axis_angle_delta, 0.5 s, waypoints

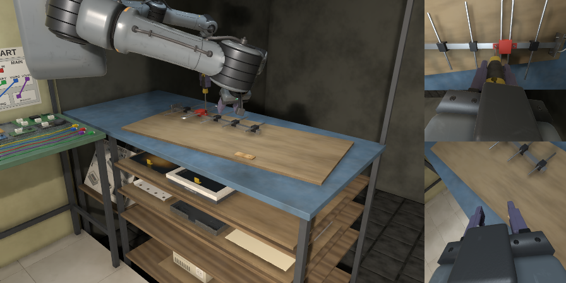R 501 91 212, 0 71 -71, 100 0 0, 50. L 566 573 195, -1 0 -100, -31 95 0, 33. Base. Camera 66 -1032 568, 29 88 -38, 95 -32 0

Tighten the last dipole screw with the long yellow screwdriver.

right position: 0.0 0.0 0.0; rotation: 0.27 0.19 -0.94 0.1
left position: -0.1 0.2 0.1; rotation: 0.01 0.00 1.00 63.0; gripper: 2.3
base: 0.0 0.0 0.0
